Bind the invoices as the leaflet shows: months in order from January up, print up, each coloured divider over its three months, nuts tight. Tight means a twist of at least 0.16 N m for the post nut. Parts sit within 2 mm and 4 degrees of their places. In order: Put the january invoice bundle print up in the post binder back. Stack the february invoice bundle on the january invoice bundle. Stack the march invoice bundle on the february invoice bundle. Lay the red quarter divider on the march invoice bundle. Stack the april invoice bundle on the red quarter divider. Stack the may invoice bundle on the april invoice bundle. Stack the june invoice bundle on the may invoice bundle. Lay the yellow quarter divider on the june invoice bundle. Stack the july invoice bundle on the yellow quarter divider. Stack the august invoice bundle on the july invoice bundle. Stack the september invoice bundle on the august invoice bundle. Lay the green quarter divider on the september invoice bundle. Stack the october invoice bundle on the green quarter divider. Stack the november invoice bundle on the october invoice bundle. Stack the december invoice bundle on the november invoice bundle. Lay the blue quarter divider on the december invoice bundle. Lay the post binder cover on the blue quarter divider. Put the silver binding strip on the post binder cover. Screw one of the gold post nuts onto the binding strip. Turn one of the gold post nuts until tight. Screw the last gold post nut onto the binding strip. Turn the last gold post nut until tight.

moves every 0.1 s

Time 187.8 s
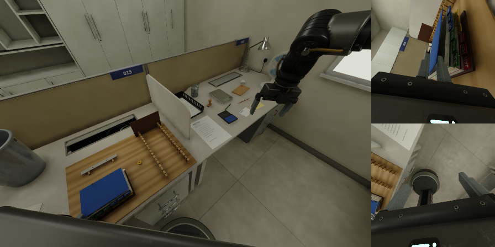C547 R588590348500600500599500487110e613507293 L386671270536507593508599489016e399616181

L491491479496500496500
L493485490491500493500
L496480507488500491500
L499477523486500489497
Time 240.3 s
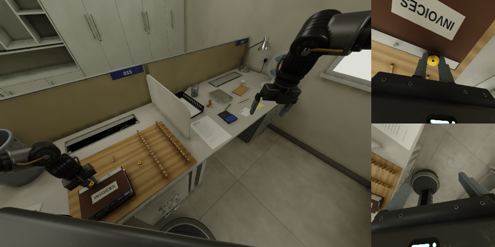C547 R588590348500600500599500487110e614507293 L379673304500600500424500435024e346569265

L501500499499556500500
L501500499499557500500
L501500499500556500500
L501500499500557500500
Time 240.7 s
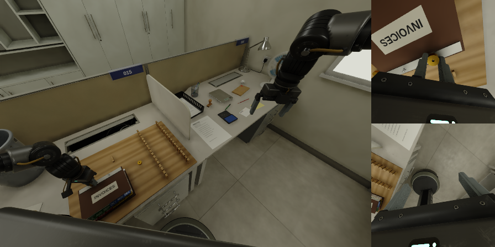C547 R588590348500600500599500487110e614507293 L379673304500600500401500512024e346569265

L501500499500556500500
L501500499500556500500
L501500499500557500500
L501500499500557500500
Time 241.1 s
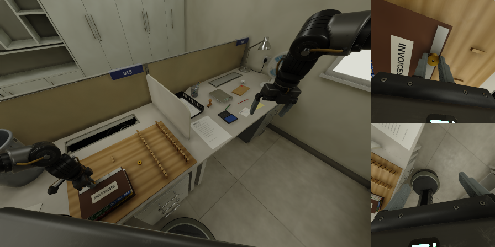C547 R588590348500600500599500487110e614507293 L379673304500600500443500582024e346569265

L501500499499556500500
L501500499499557500500
L501499499500552500500
L501499499500533500500
